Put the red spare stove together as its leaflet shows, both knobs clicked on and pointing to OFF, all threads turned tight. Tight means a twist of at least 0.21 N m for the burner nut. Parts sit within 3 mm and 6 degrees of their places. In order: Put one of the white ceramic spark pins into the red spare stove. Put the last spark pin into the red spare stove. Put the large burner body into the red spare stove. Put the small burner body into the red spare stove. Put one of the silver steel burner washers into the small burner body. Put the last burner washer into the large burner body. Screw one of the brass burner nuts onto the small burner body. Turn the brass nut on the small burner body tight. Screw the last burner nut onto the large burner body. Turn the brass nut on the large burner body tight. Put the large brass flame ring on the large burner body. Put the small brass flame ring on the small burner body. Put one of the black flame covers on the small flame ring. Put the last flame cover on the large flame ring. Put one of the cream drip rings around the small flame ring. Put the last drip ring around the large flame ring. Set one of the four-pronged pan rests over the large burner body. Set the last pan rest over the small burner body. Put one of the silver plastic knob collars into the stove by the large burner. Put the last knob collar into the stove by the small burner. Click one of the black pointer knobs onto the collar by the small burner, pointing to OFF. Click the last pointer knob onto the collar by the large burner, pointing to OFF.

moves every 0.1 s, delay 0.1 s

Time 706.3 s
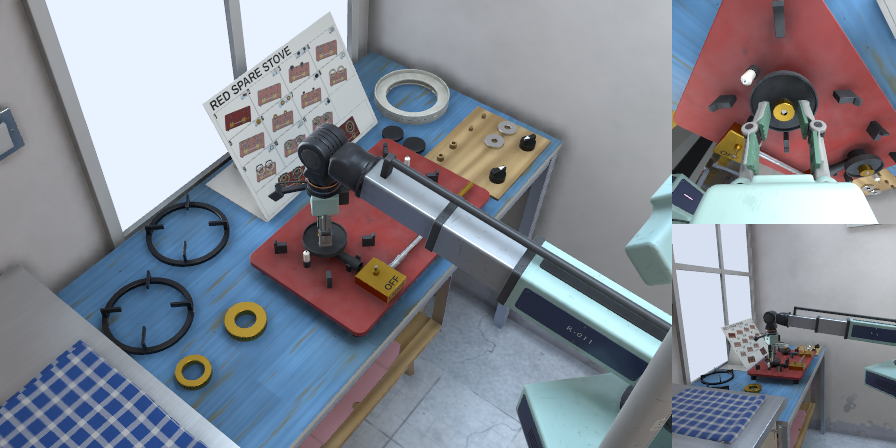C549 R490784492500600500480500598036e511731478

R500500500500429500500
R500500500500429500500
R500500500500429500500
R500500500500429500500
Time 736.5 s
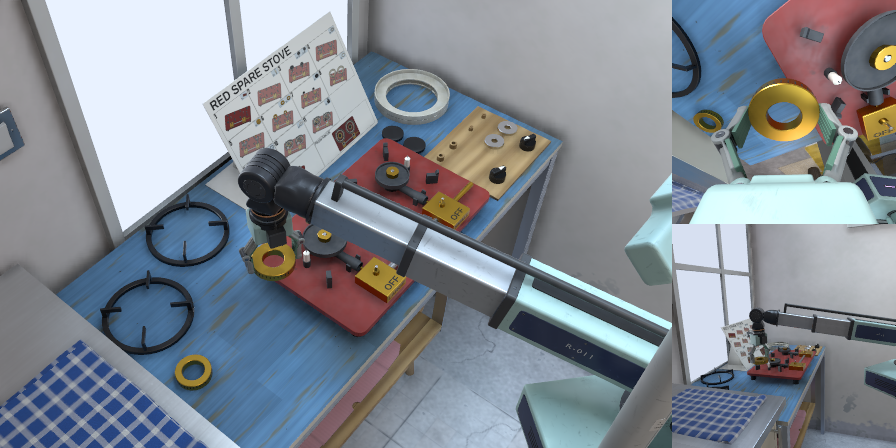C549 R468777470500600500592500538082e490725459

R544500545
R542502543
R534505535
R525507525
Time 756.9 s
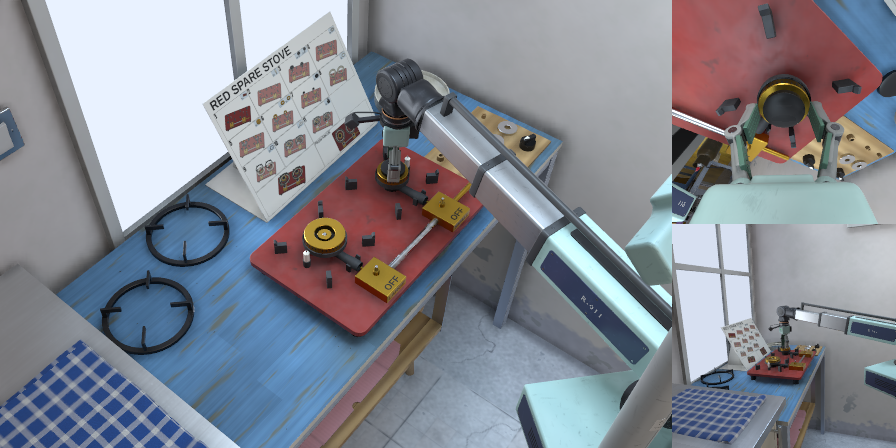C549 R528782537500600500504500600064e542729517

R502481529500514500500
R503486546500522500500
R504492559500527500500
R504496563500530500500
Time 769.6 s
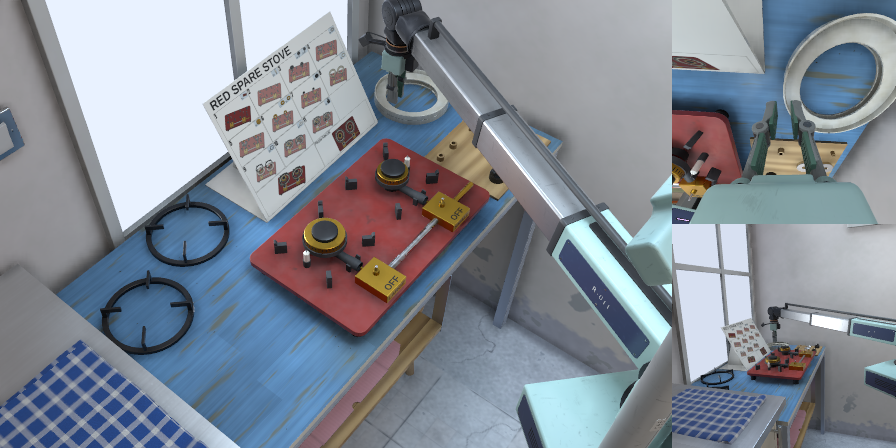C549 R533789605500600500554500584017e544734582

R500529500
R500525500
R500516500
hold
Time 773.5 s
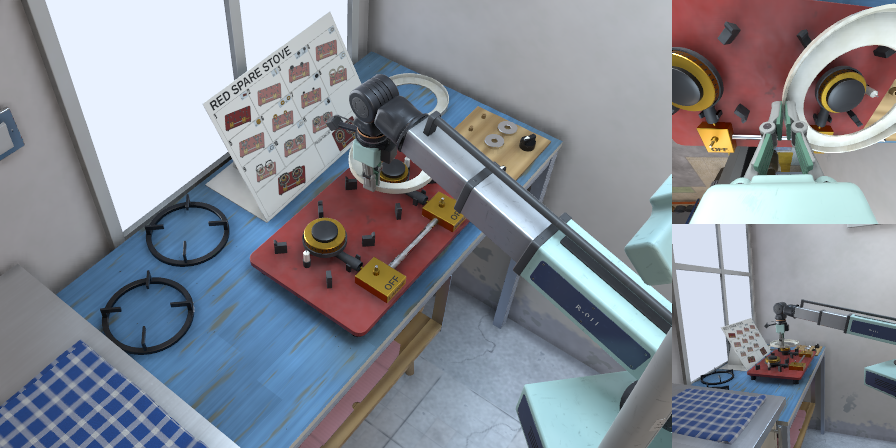C549 R515775517502600504554496584003e531723498

hold
hold
R500508500501500499500
R501517500
R501523500502500499500
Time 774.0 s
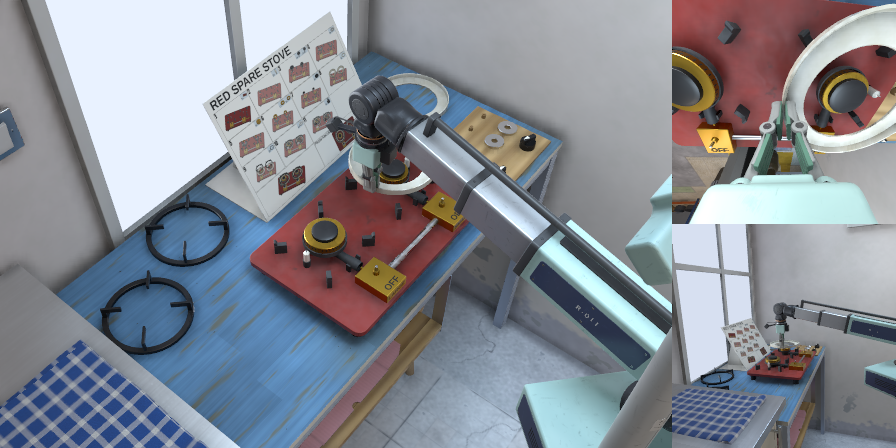C549 R515776517502600504554496584003e531724497

R501522500502500499500
R500517500
R500512500
R500510500
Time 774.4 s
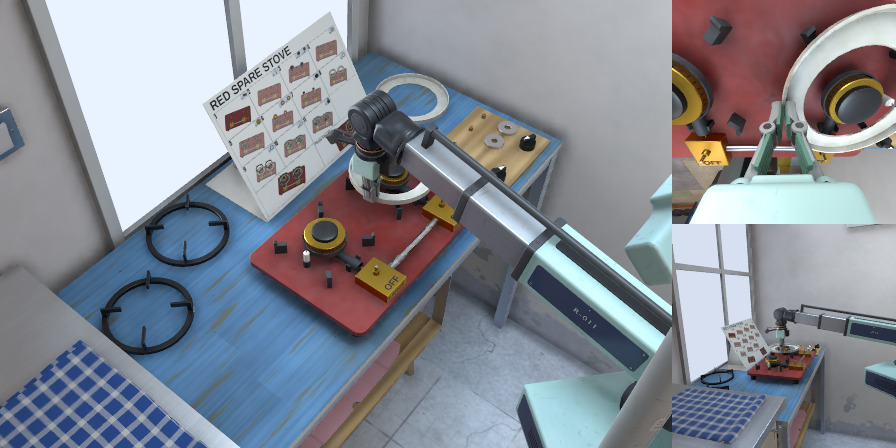C549 R515784517503600505554494584003e531730497

R500508500
R500506500
hold
hold
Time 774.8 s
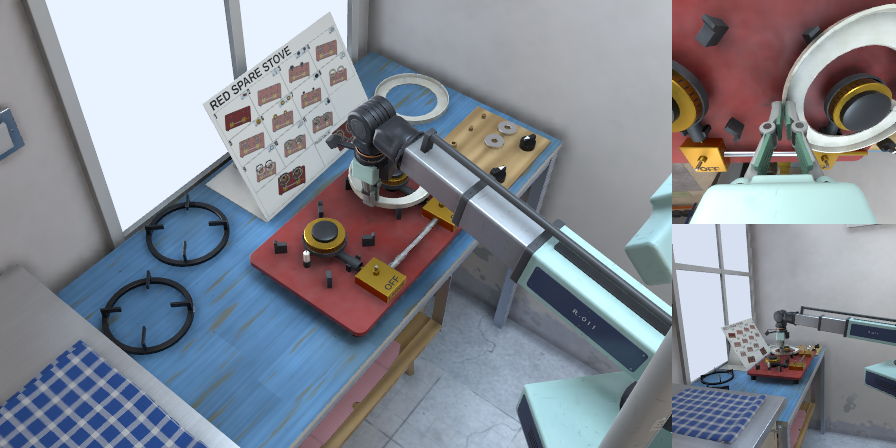C549 R515787517503600505554494584003e531733496

hold
R500500500500500500510
R500500500500500500508
hold
hold
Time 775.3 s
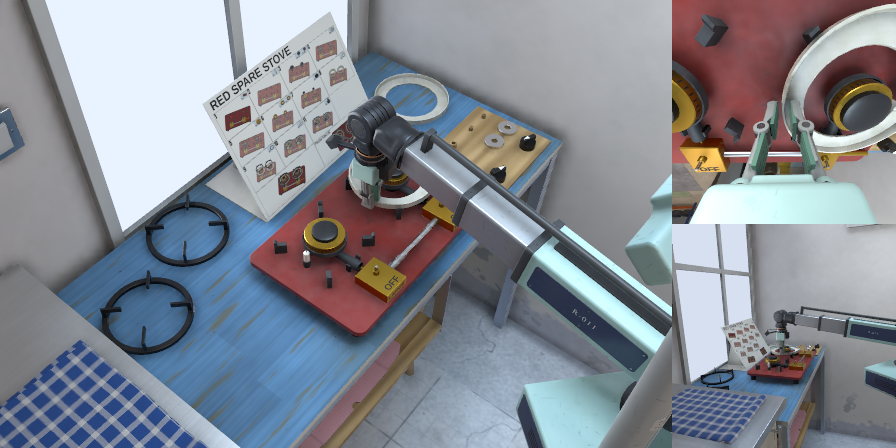C549 R515787517503600505554494584014e531733497

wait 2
R501489501
R501478506
R505470521
R508471539499499500500
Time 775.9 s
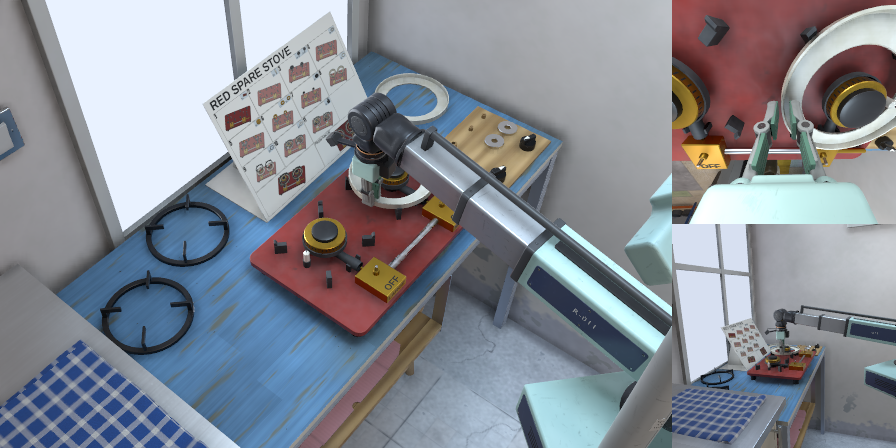C549 R515784518503600505554494584014e531731497

R512479554499498500500
R514486563498498501500
R514492566499498501500
R514496567499498501500
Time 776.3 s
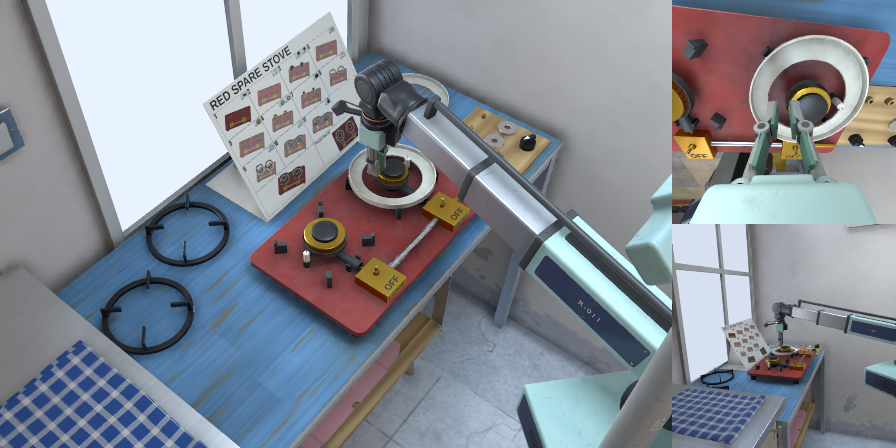C549 R519775533502600504552495585014e533723512

R514498566499498500500
R515499567499498500500
R515500567
R515500567500498501503
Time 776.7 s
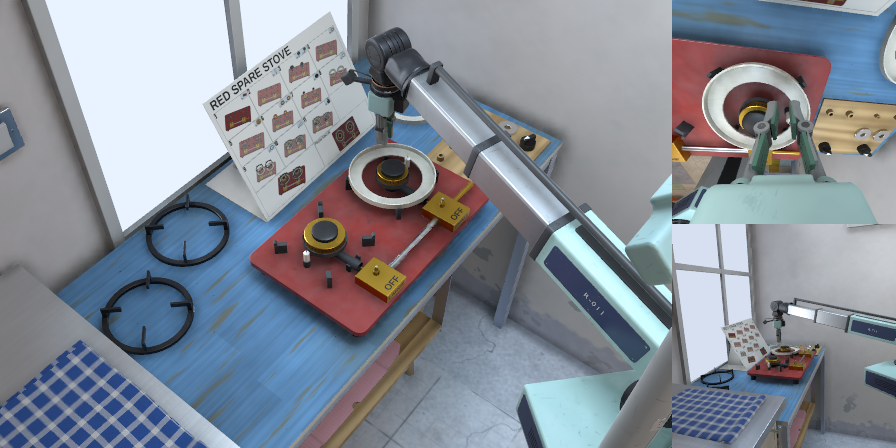C549 R524774556502600502550497586014e537722535

R515502566500498501500
R515504565499498501500
R514509563499498500500
R513514561499498500500
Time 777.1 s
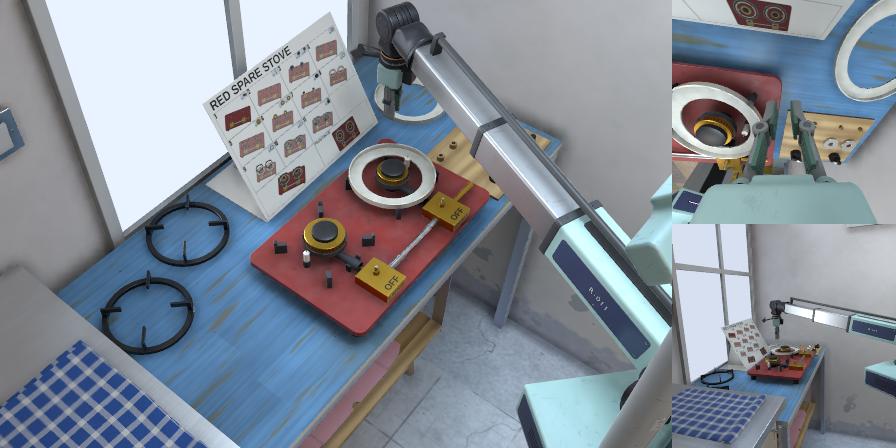C549 R529775579500600501548499588017e541722557

R512522556
R511529548
R508532534500499500500
R504531519
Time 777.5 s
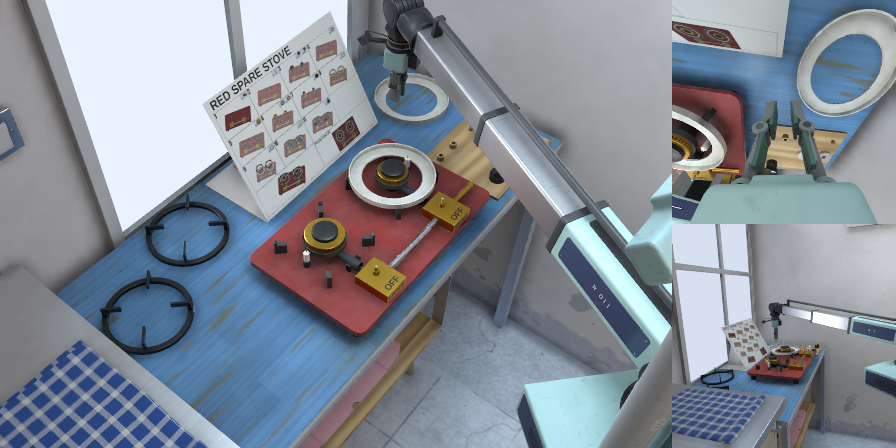C549 R534781599500600500547500588017e544728577

R501520508
hold
hold
hold
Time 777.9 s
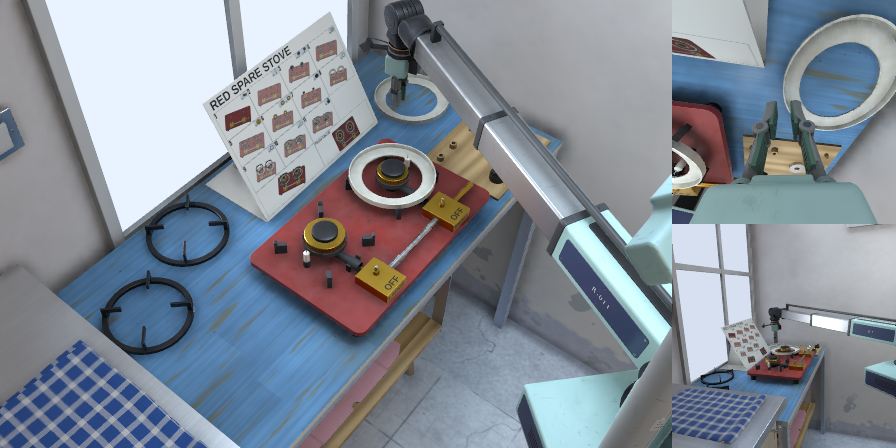C549 R535789604500600500546500589017e545735581

R500510500
R500521500
R500530499
R500532499
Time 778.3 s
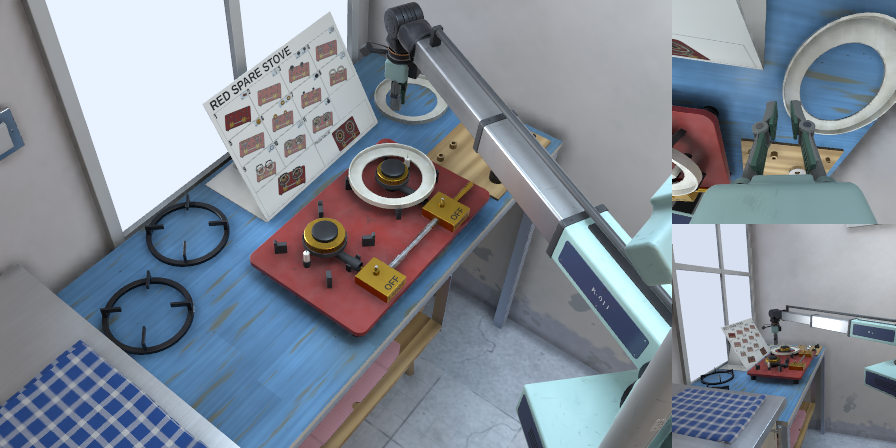C549 R535794604500600500546500589017e545737581

R500529499
R500525500
R500515500
R500508500
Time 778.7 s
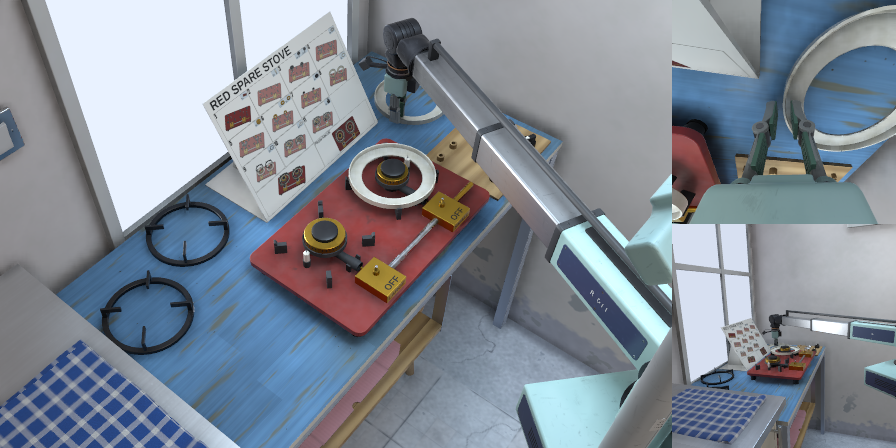C549 R535803604500600500546500589017e545746581

hold
hold
R500500500500500501483
hold
hold
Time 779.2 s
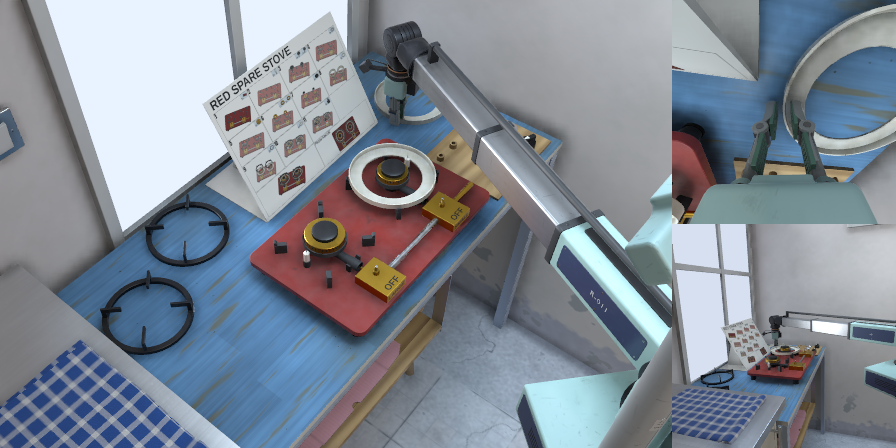C549 R535805604500600500546500589017e545748581

hold
hold
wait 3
R500489500
R500477499
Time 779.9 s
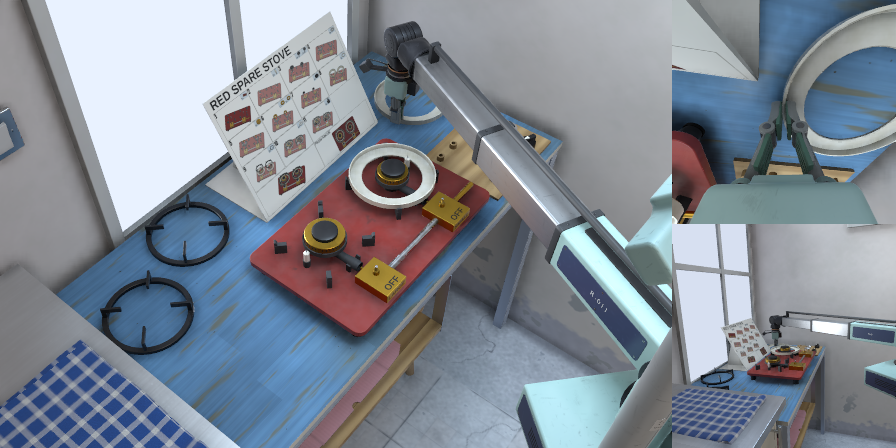C549 R535805604500600500546500589004e546748581

R499461496
R498450492
R496443483501500499500
R495443473
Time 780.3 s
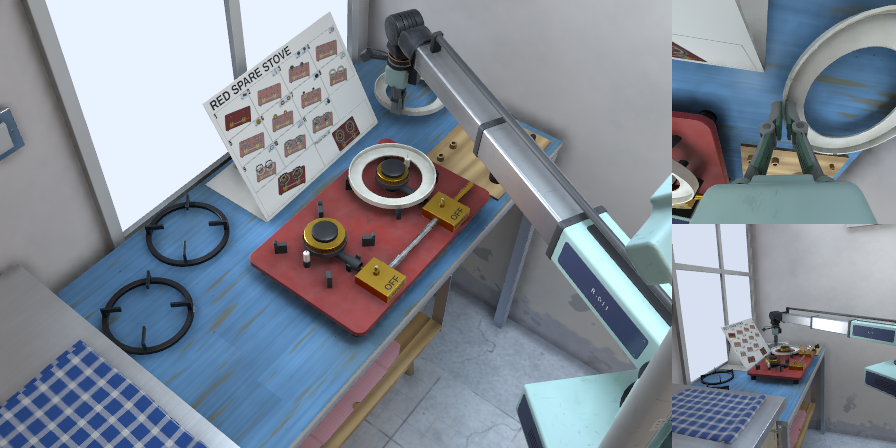C549 R534794603499600500546501589004e545739580

R492449461
R489458452
R488470444
R487479440
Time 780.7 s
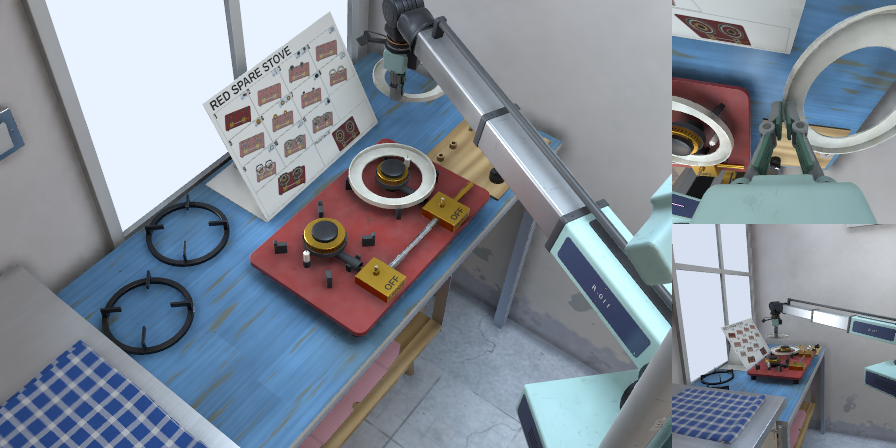C549 R532776591500600500546500589004e543723569

R487488437
R486493436501500500500
R485497435
R484499435501500499500
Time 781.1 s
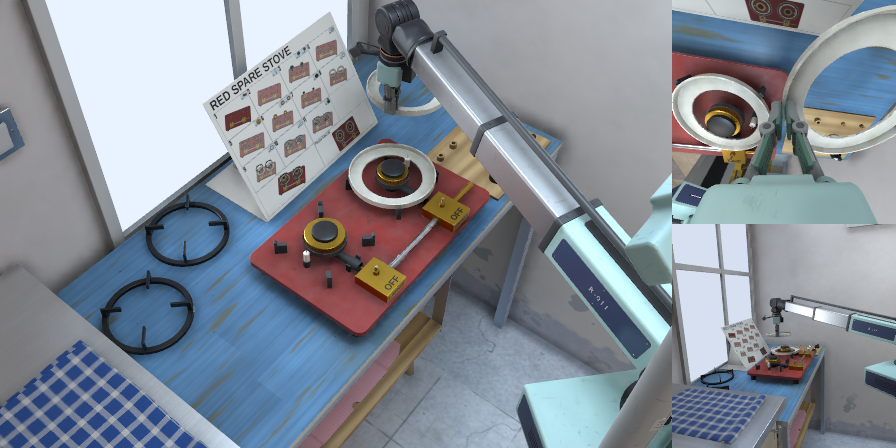C549 R527770570500600501546499589004e540718548

R483500436
R481500437
R480500437
R477499438501500500500
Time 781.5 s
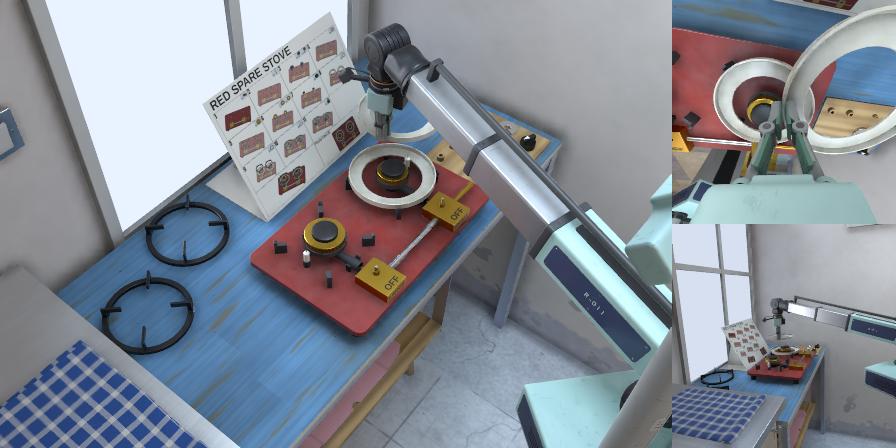C549 R521770548501600502546498589004e535718527

R476499438
R474499439
R472500440
R470500441
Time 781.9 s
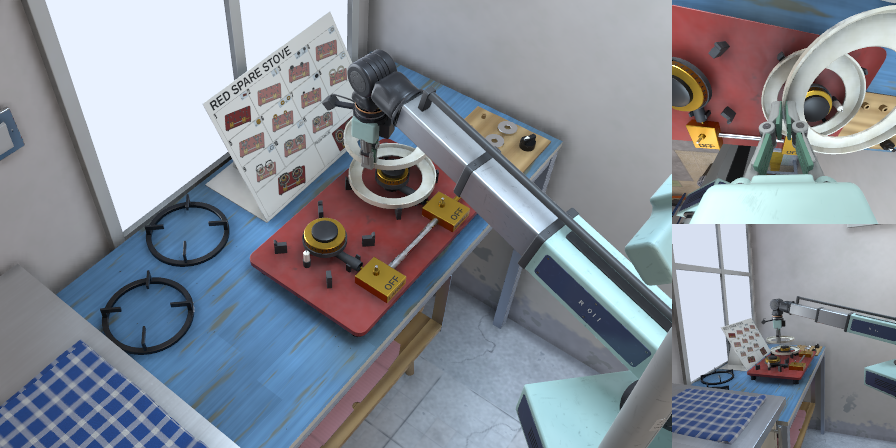C549 R513770526501600502546497589004e529719507

R469500442
R468500442501500499500
R467500443
R466500443
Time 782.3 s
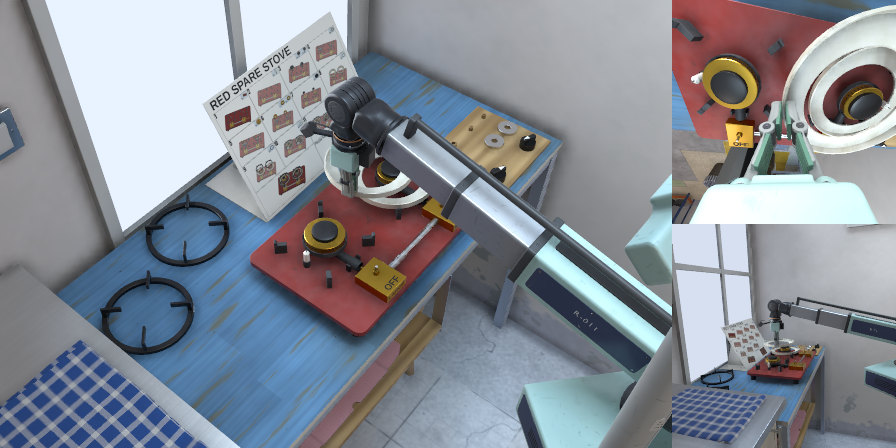C549 R502770506501600503547497588004e520719489

R466501445
R466502446
R467504448501499500500
R469507450
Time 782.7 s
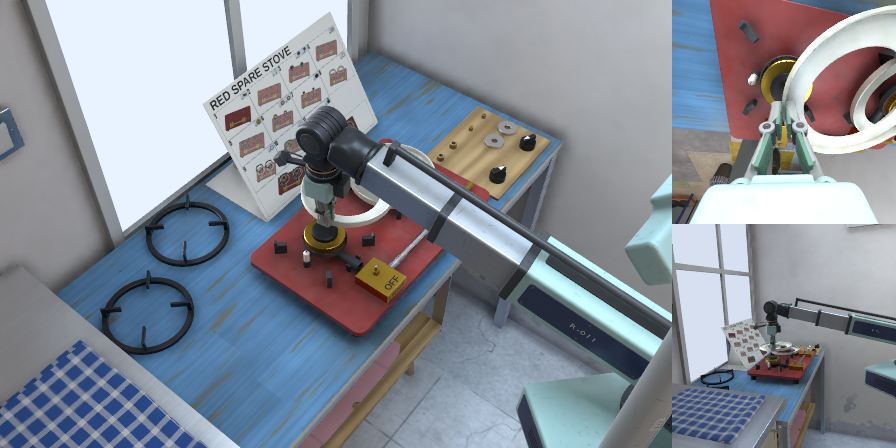C549 R490771487502600503547496588004e509719472

R476510460
R483512471
R491509485
R495505493
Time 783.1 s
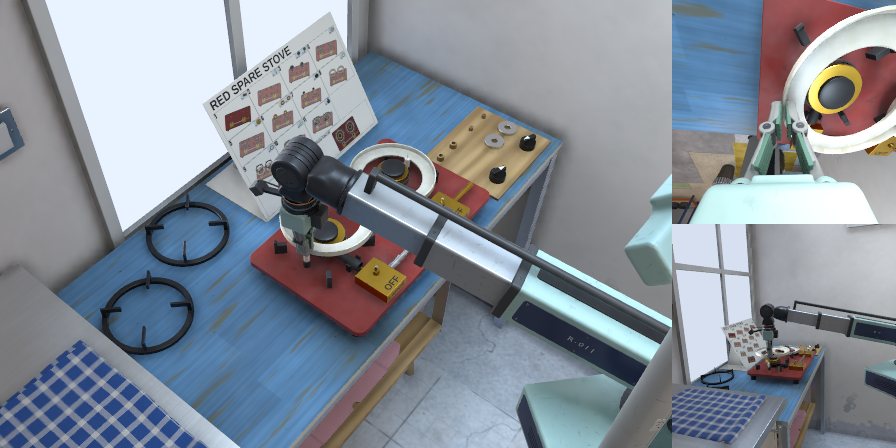C549 R481774473502600504546495589004e501722459

hold
hold
hold
R501508501
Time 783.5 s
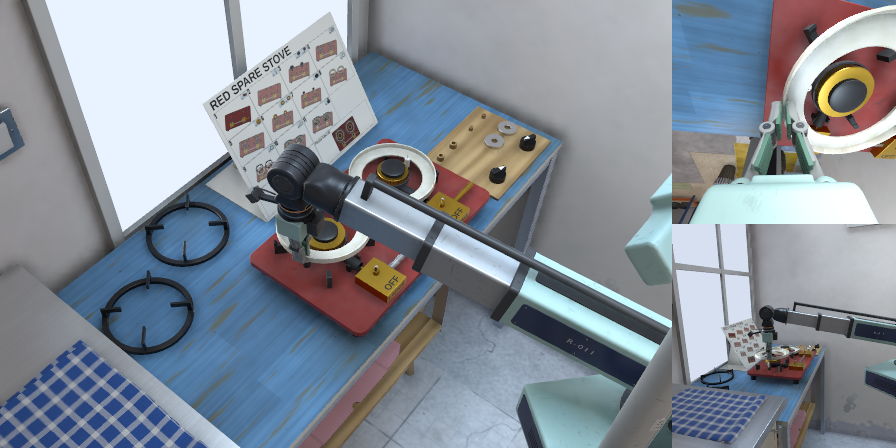C549 R479775471502600504546496589004e500723457

R501516501
R501522501501500499500
R500522500
R500517500
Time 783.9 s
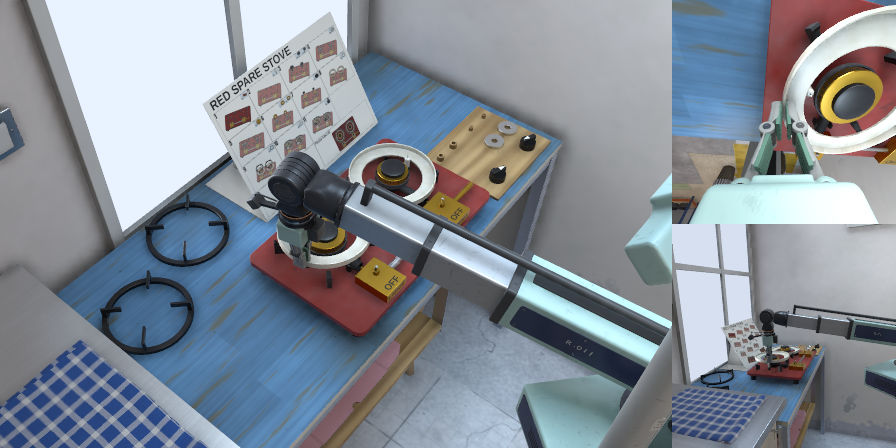C549 R480781471502600504546496589004e501727458

R500513500
R500510500
R500509500
hold
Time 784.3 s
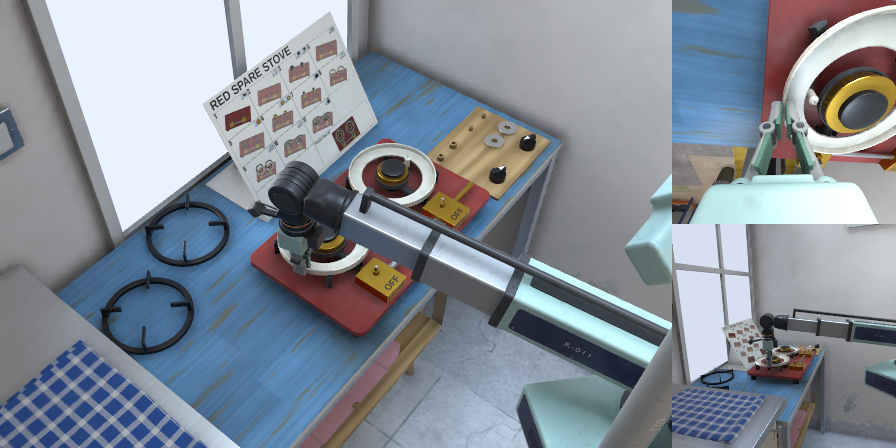C549 R480786471502600504546495589004e500732457

hold
hold
R500501500500500500510
R500501500500500500508
hold
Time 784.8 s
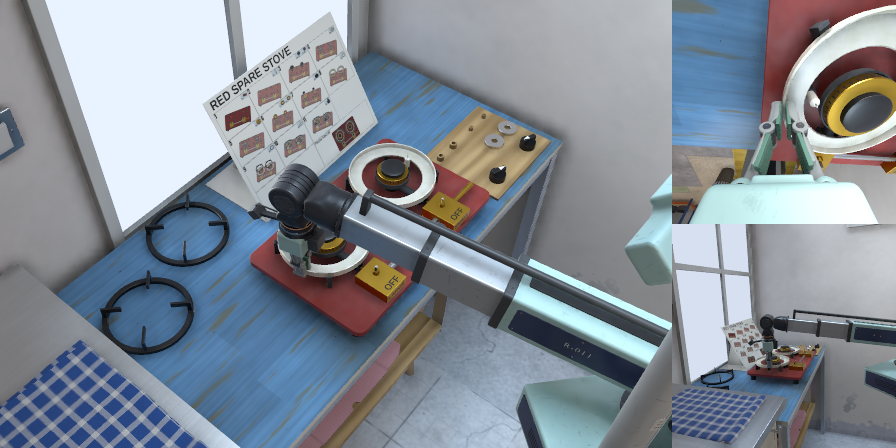C549 R480787471502600504546495589004e501733457

R500500500
hold
hold
R500490501
R497480503500499500500
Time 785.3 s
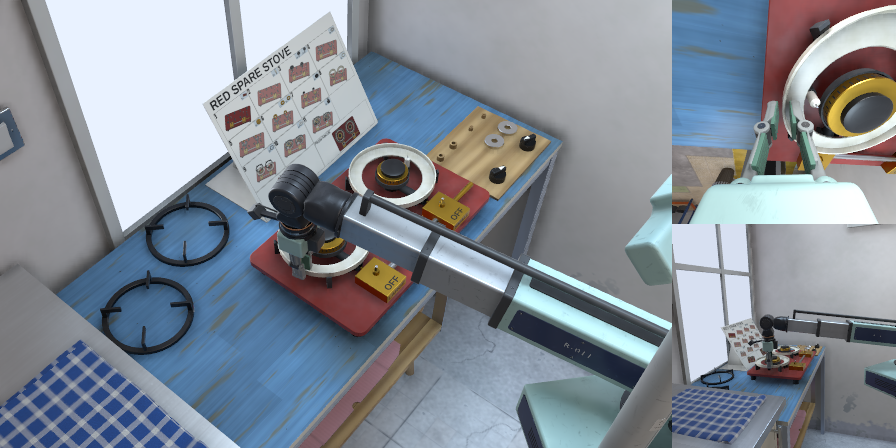C549 R480787471502600504546495589014e501733457

R485474512500496500500
R472476523499491500504
R461484533499487500500
R455490538498485500506
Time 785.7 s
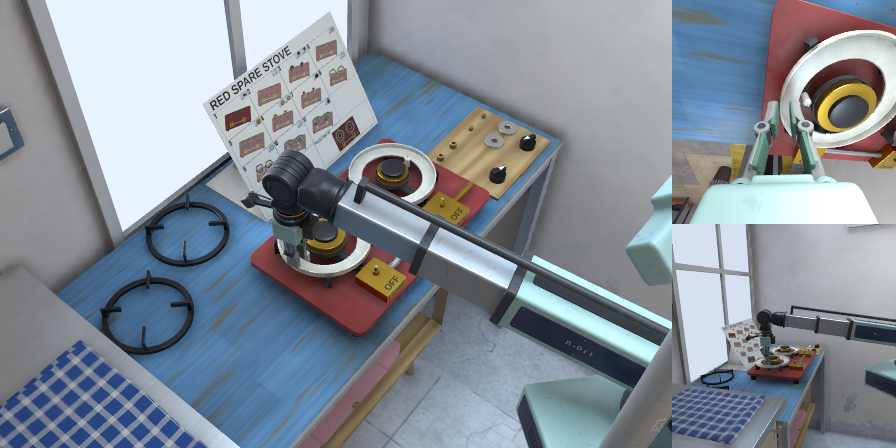C549 R476780474502600504542495591014e496727461

R452494540498485500500
R451497540499484500500
R451499540499484500500
R452501540499484501504
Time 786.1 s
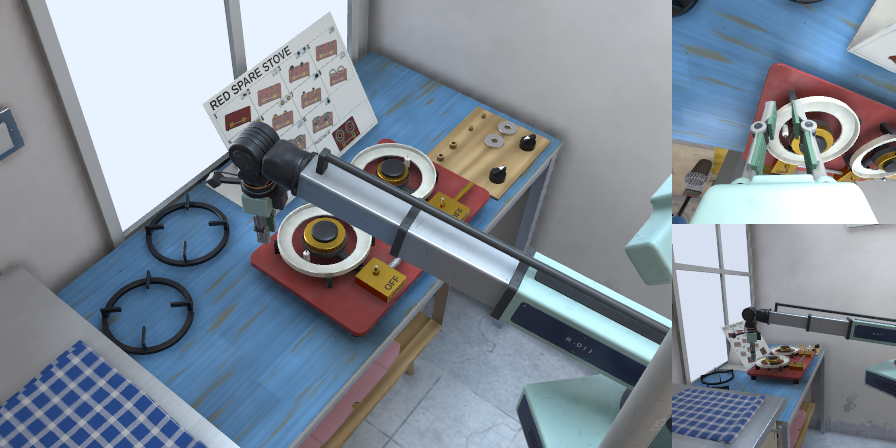C549 R460777488502600502525497597020e480724475

R453502540499485501500
R454504539499485501500
R455507537499485500500
R459511534499486500500
